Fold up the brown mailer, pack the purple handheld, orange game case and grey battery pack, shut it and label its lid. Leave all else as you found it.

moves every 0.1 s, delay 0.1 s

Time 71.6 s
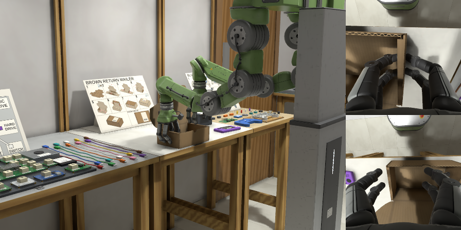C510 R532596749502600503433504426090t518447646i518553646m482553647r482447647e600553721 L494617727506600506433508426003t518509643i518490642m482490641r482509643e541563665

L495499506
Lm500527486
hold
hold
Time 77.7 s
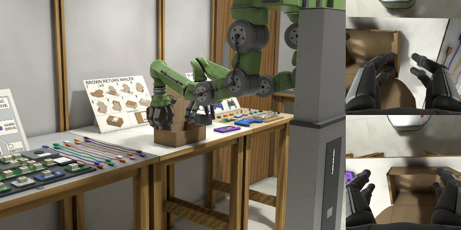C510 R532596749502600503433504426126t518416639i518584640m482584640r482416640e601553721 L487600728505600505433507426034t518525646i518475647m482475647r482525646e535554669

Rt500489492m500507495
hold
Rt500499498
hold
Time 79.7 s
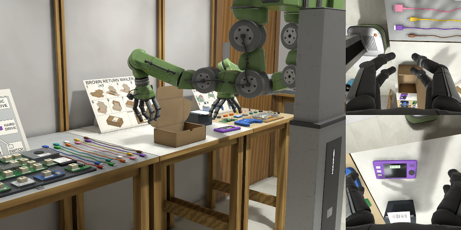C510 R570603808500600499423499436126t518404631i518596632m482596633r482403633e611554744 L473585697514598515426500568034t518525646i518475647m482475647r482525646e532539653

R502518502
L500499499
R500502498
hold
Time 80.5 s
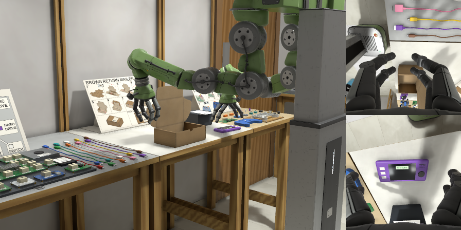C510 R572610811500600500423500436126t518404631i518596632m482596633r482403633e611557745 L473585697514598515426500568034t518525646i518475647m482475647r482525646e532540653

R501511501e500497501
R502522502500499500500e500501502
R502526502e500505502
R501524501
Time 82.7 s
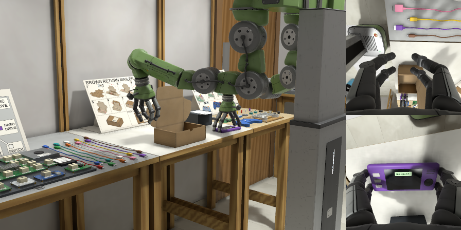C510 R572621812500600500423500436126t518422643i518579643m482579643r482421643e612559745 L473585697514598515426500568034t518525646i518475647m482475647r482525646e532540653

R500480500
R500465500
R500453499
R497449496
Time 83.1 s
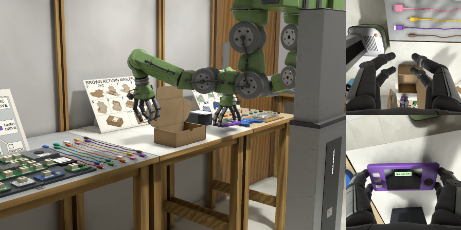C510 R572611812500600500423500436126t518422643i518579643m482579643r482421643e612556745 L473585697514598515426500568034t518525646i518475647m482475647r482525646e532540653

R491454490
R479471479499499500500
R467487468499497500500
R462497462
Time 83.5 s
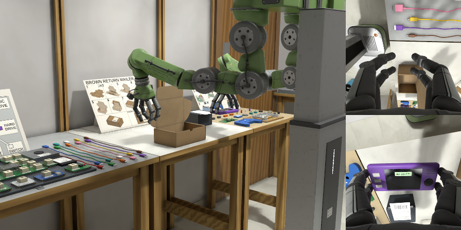C510 R566595806499600500424500435126t518422643i518579643m482579643r482421643e610549744 L474585697514598515426500568034t518525646i518475647m482475647r482525646e532540653

R462500461500498500500
R462500462500498500500
R462500462499497500500
R463500462t500522506i500468508m500468508e483499490
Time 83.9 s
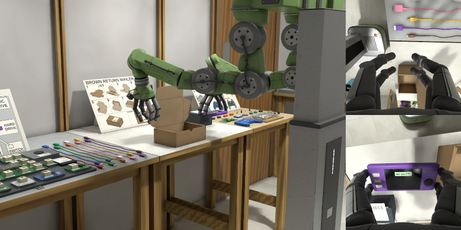C510 R549596790500600500426501432126t518422643i518579643m482579643r482421643e604551738 L473585697514598515426500568034t518525646i518475647m482475647r482525646e532540653

R463501462500498501500e484498490
R463501462500497501500
R462500462
R463500463500498501500
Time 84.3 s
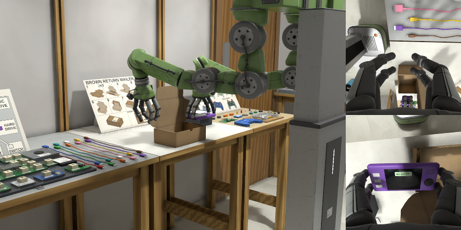C510 R533596774500600500429501430126t518422643i518579643m482579643r482422643e597550734 L473585697514598515426500568034t518525646i518475647m482475647r482525646e532540653

R463500463500497501500
R463500463
R465500464499498501500
R471500470499498501500
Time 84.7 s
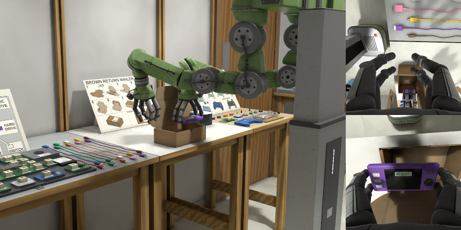C510 R516597759501600500431501428126t518422643i518579643m482579643r482422643e587549730 L473585697514598515426500568034t518525646i518475647m482475647r482525646e532540653

R480499478
R490499489500499501500
hold
hold
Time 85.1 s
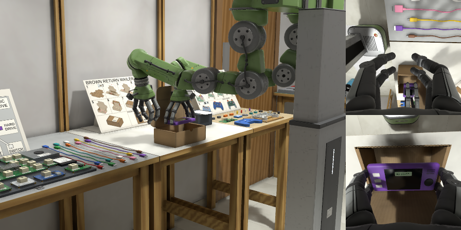C510 R508598751501600500432501426126t518422643i518579643m482579643r482422643e581548727 L473585697514598515426500568034t518525646i518475647m482475647r482525646e532540653

R502498501
hold
hold
R501509500
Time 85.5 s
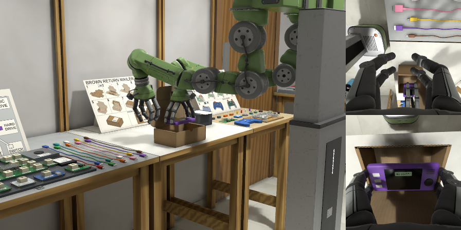C510 R508598751500600500432500426126t518422643i518579643m482579643r482422643e581548727 L473585697514598515426500568034t518525646i518475647m482475647r482525646e532540653

R502520500500501501500
R502531501
R502536501t500523506m500469508
R502534500
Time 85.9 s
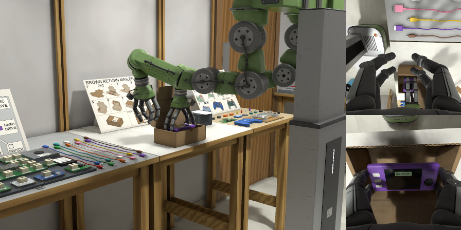C510 R508608751500600500432500427126t518422643i518579643m482579643r482422643e581552727 L473585697514598515426500568034t518525646i518475647m482475647r482525646e532540653

R501527499
R501519499
R501512500
R501505500
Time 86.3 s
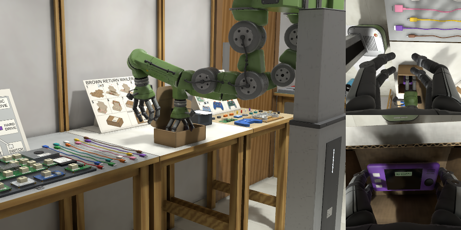C510 R508619751500600500432500427126t518422644i518579643m482579643r482422643e582557727 L473585697514598515426500568034t518525646i518475647m482475647r482525646e532540653

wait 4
R502499500t500512504i500484505m500485505r500517505
Rt499500500i500500501m500500501r500500501
Rt500499500i500501500m500501500r500499500
Rt500498499i500500499m500500499r500499499
Rt500498499i500501499m500501499r500499499
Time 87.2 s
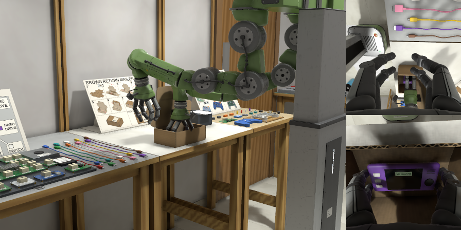C510 R508620751499600500432500427126t518420643i518582642m482582642r482419642e582557726 L473585697514598515426500568034t518525646i518475647m482475647r482525646e532540653

Rt500498498i500502498m500502498r500498498
Rt500492495i500507495m500507495r500492495
Rt500493496i500506496m500506496
Ri500503498m500503498r500495497
Rr500499499
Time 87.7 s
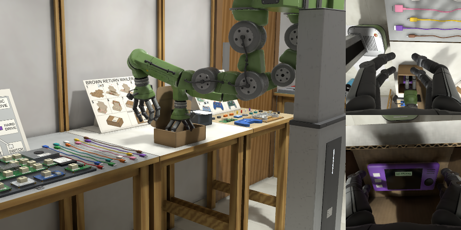C510 R508620751499600500432500427126t518413638i518587638m482587638r482413638e582557726 L473585697514598515426500568034t518525646i518475647m482475647r482525646e532540653

R501494500
R501484500
R501470500
R502456500
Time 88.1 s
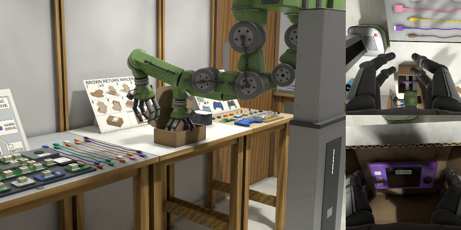C510 R508617751499600500432500427126t518412638i518588637m482588637r482413637e582557727 L473585697514598515426500568034t518525646i518475647m482475647r482525646e532540653

R502452500
R502458500
R501472500
R501486500e496487501 Le499501501
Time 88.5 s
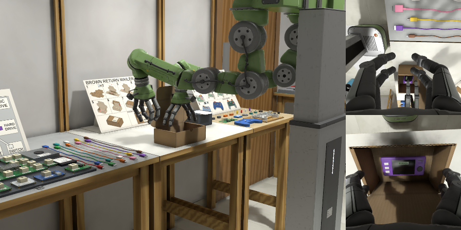C510 R509599751499600500432499427126t518412638i518588637m482588637r482412637e582550727 L473585697514598515426500568034t518525646i518475647m482475647r482525646e532540653

hold
hold
hold
hold
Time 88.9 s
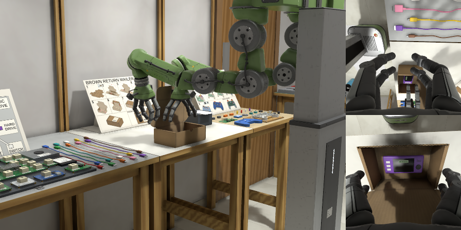C510 R508596751499600500432500427126t518412638i518588637m482588637r482412637e581547727 L473585697514598515426500568034t518525646i518475647m482475647r482525646e532540653

hold
R502499500
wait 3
R510499509t501506504i500497503m500496503r500503503 L499499491
R520500519t501512508i500491507m500491507r500508507 L497499482
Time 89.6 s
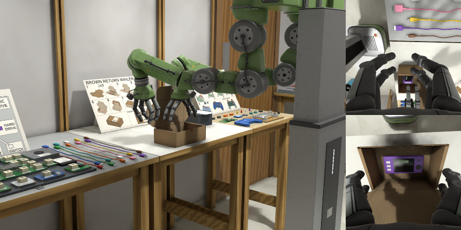C510 R509596752499600500432500427126t518412638i518588637m482588638r482413637e581547727 L473585696514598515426500568034t518525646i518475647m482475647r482525646e532540653

R530501529t500512508i500489507m500490507r500510507e508504505 L494499471e498501490
R536500535t500511505i500487507m500488507r500513507 L492498463
R539500539t500509502i500487504m500487504r500515504 L491498459500501500500
R539501539t500507500i500489502m500488502r500513502 L491499460e496500488
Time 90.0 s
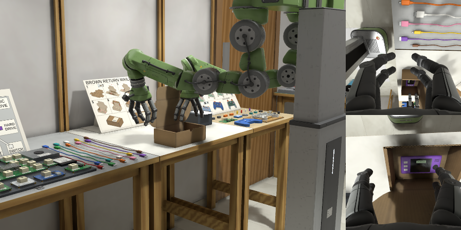C510 R522596765499600500432499427126t518427647i518575646m482575646r482425646e589550730 L470585683514598516426500568034t518525646i518475647m482475647r482525646e532540649

R539501540500500499500i500489500m500489500r500511500e510503507 L493499468e496502491
R537501540500501499500t500502500i500489500m500489500r500511500 L495499478499500500500e497501494
R533501542500506499500t500504500i500489500m500489500r500511500 L498499489
R528501543500512499500t500509500i500495500m500496500r500505500
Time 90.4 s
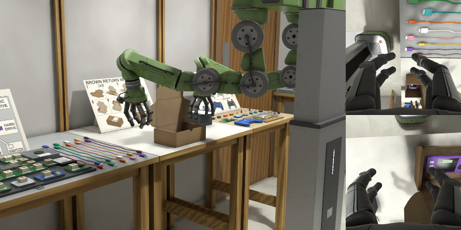C510 R537596781499600499431499428111t518433647i518560647m482560647r482441647e597552735 L466585671515598516427500568034t518525646i518475647m482475647r482525646e531540645

R521500544500526499500t500510500i500495500m500496500r500504500
R514500543501538499500t500510500m500497500e496493524 L501499500e499501501
R509499543501544499500t500502501i500490501m500490501r500510501e493491526 Le499500501
R507499541501543500500t500498500i500499500m500499500r500501500e492492526
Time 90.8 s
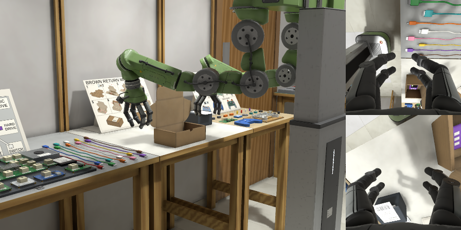C510 R545597800500600499407500463092t518445647i518554647m482554647r482446647e598550744 L466585671514598515427500568034t518525646i518475647m482475647r482525646e531540644

R505499535501536500500t500502500m500501500
R503498525501527500500t500509500i500490500m500489500r500510500
R502498513501515500500t500502499i500501499m500501499r500498499
Rt500499499
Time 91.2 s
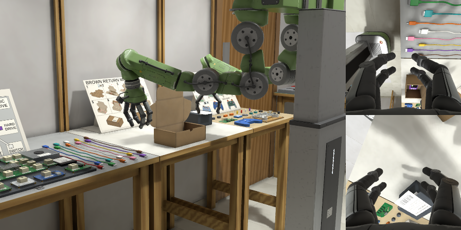C510 R547597814501600499401501510081t518449647i518547647m482547647r482453647e595547754 L466585671514598515427500568034t518525646i518475647m482475647r482525646e531540644

hold
Ri500503500m500503500r500497500
hold
hold
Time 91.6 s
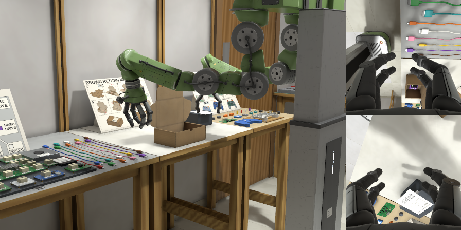C510 R547597814501600500401501511090t518447646i518553646m482553647r482447646e595547755 L466585671515598515427500568034t518525646i518475647m482475647r482525646e531540644

hold
R500500499
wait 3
B501499500
B506498500
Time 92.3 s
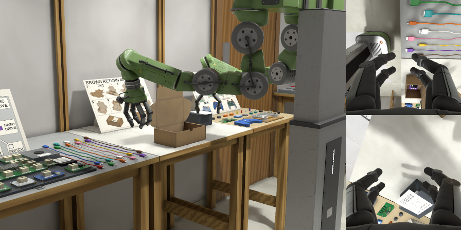C510 R547597814501600500401501511090t518447646i518553646m482553647r482447646e595547755 L466585671515598515427500568034t518525646i518475647m482475647r482525646e531540644

B513497500
B520495500
B526493500
B532492500
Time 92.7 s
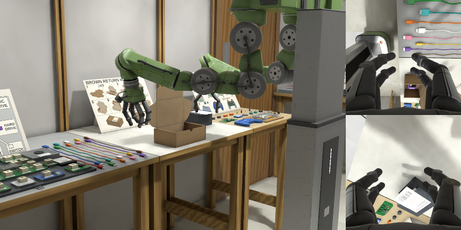C510 R544596817500600500401500511090t518447646i518553646m482553647r482447646e592547759 L464585675514598515427500568034t518525646i518475647m482475647r482525646e528540649

B538491500
B543489501
B547488501
B550488500
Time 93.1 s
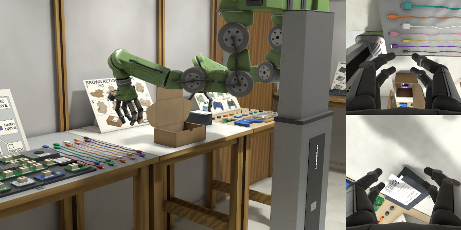C510 R535597831500600500401501511090t518447646i518553646m482553647r482447646e583547773 L455585688515598515427500568034t518525646i518475647m482475647r482525646e519540662

B553487500
B555486501
B556486501
B557486500
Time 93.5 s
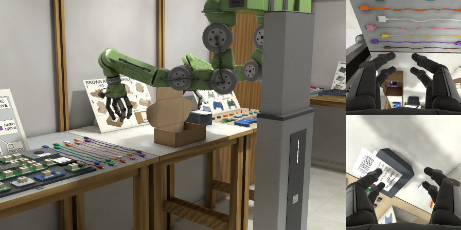C510 R522597850501600500401501511090t518447646i518553646m482553647r482447646e570547792 L442585707515598515427500568034t518525646i518475647m482475647r482525646e506540681

B556486500
B554486500
B552487500
B549488501
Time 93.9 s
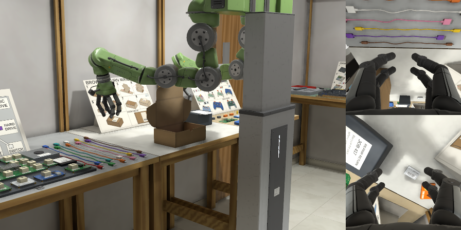C510 R508597871501600500401501511090t518447646i518553646m482553647r482447646e557547812 L428585728515598515427501568034t518525646i518475647m482475647r482525646e493540701

B545489501
B540490500
B535491500
B530492500
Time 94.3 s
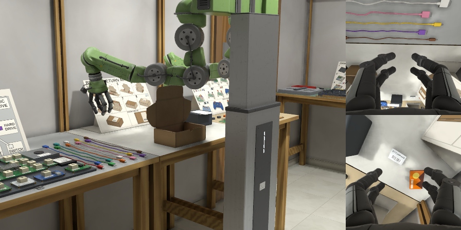C510 R497597887501600500401501511090t518447646i518553646m482553647r482447646e546547828 L417585744515598515427501568034t518525646i518475647m482475647r482525646e482540718

R502498499 B524494500
B517496500
B510498500
hold
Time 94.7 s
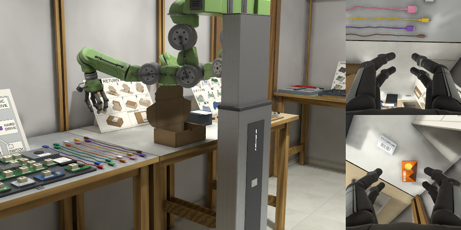C510 R491597897501600499401501511090t518447646i518553646m482553647r482447646e540547837 L411585753515598515427501568034t518525646i518475647m482475647r482525646e476540727

hold
hold
hold
hold
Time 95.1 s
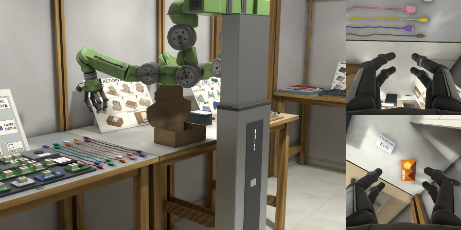C510 R491597897500600500401500511090t518447646i518553646m482553647r482447646e539547838 L411585753514598515427500568034t518525646i518475647m482475647r482525646e475540727

R495506507 L500500501
R492511513
R490517514
R492522513501501501500
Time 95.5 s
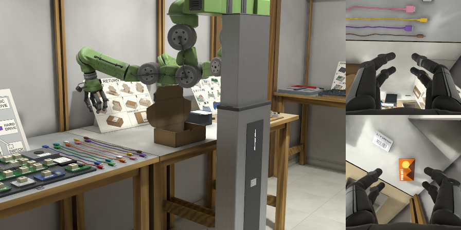C510 R488599900501600499401501511090t518447646i518553646m482553647r482447646e537546841 L410585754514598515427500568034t518525646i518475647m482475647r482525646e475540727

R495523508
R499519502
R501511499
hold
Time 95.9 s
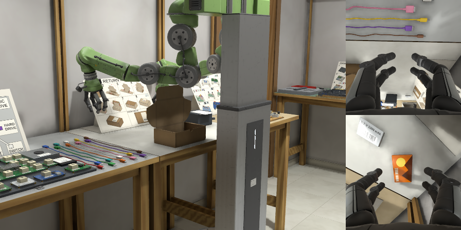C510 R486609903501600500401501512090t518447646i518553646m482553647r482447646e535547844 L410585754514598515427500568034t518525646i518475647m482475647r482525646e475540727

R501500499
hold
hold
hold
R502510500
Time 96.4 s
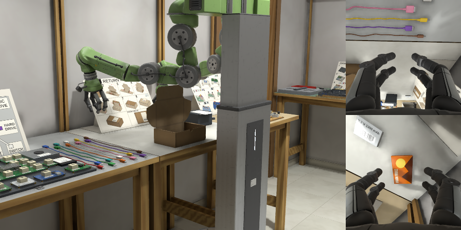C510 R486610903500600500401500512090t518447646i518553646m482553647r482447646e535547843 L410585754514598515427500568034t518525646i518475647m482475647r482525646e475540727

R503521500
R503524500
R502520500
R502513499
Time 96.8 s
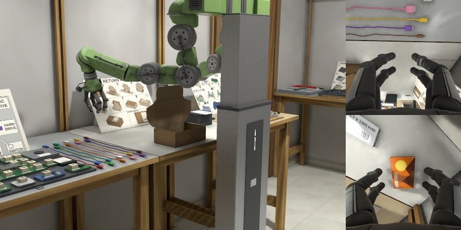C510 R486617904500600500401500512090t518447646i518553646m482553647r482447646e535549844 L410585754514598515427500568034t518525646i518475647m482475647r482525646e475540727

hold
hold
hold
hold
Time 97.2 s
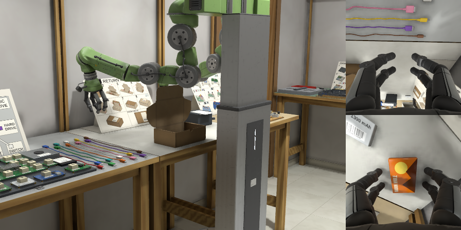C510 R487620904500600500401500512090t518447646i518553646m482553647r482447646e535550844 L410585754514598515427500568034t518525646i518475647m482475647r482525646e475540727

hold
hold
R501499499
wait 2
Rt500508500i500494500m500495500r500506500
Rt500513500i500488500m500489500r500512500
R501499499t500512500i500488500m500488500r500512500
Ri500488500m500488500r500512500
